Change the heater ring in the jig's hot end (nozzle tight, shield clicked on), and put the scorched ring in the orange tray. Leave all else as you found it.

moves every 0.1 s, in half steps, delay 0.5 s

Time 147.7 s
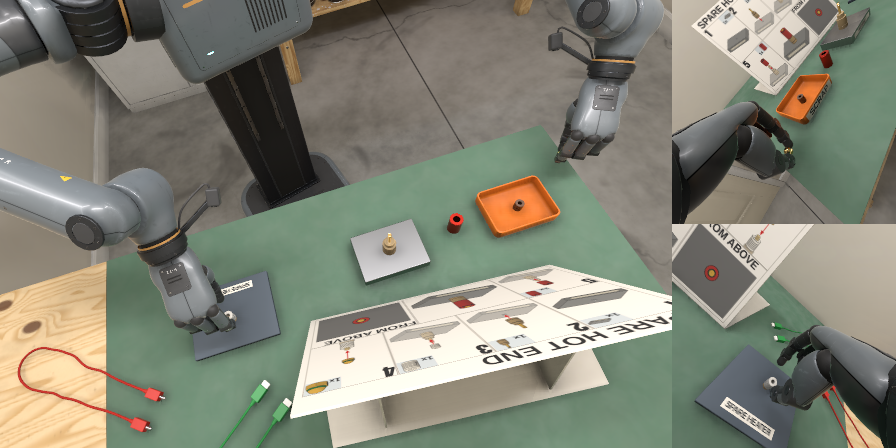C562 R440642288502600495534494406019t516522624i526571625m506544575r487540567e351560336 L594648356499600495525505597001t517467623i524443625m506455565r486457558e565573456

R500516500t501505500i500495500
R500532500
R498536500i500495500e509506490
R498532500t500504500i499495500e510504490
R500518500t500504500i500495500
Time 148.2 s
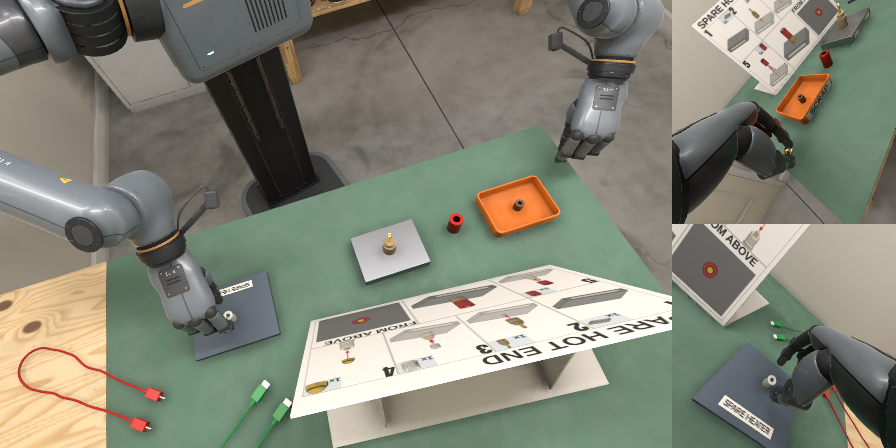C562 R439642288502600495534494406019t516522624i526571625m506544575r487540567e351561336 L594648356499600495525505597001t517467623i524443625m506455565r486457558e565573456

Ri500495500
Rt500504500i500495500
Rt500504500i500495500
Rt500504500i500494500
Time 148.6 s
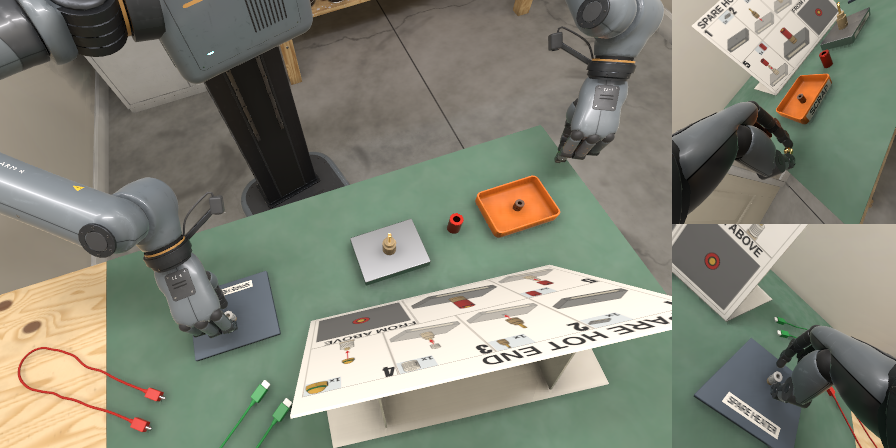C562 R439649288502600495534495406012t517526623i525566625m506544575r487540567e352562334 L594648356499600495525505597001t517467623i524443625m506455565r486457558e565573456

Rt500501500i500497499
Rt500504499i499494498m500500499r500500499
R498498502t501509497i499491496m500500497r500500497
R498484502t501511497i499489496
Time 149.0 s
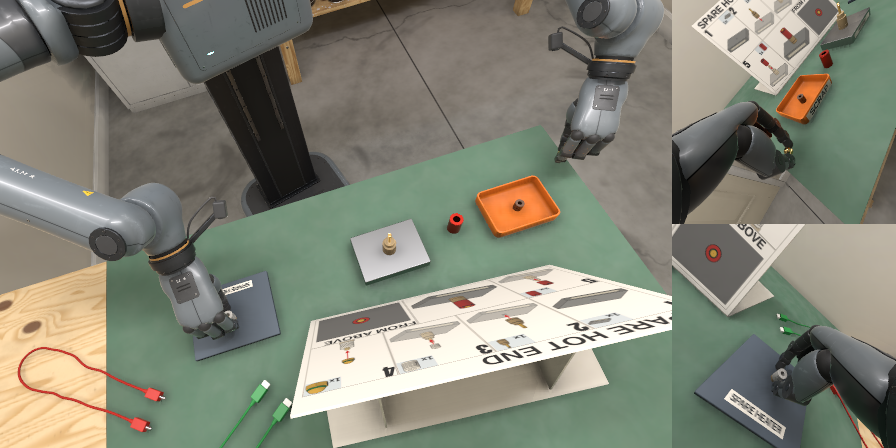C562 R439650288502600495534494406005t517531624i525560625m506544575r487540567e353562334 L594648356499600495525505597001t517467623i524443625m506455565r486457558e565573456

R500466500t502510497m500500497r500500497
R500444500t502511497i499489496m500500497r500500497
R505426503500498500500t503511497m500500497r500500497
R526422512500496500500m500500497r500500497
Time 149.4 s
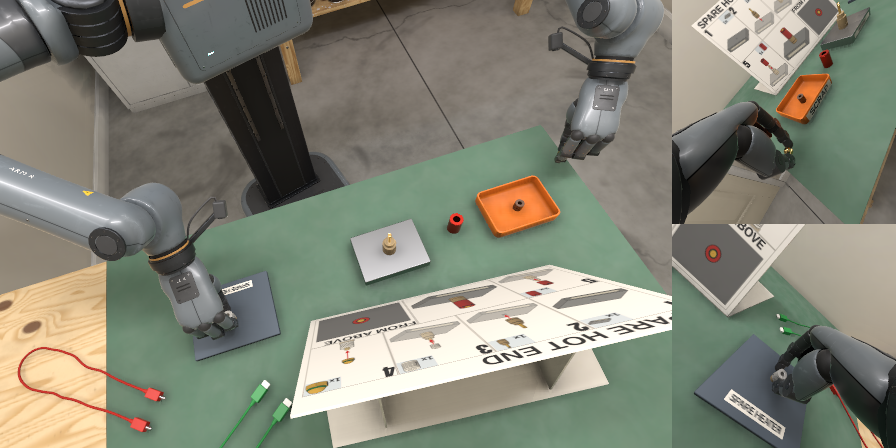C562 R439650288502600495534494406003t516531624i525559625m506544574r487540566e353562334 L594648356499600495525505597001t517467623i524443625m506455565r486457558e565573456

R554432521500492500500
R580458529500488502500m500500497r500501497
R595482533500486502500
R599494536500486500500e572506447
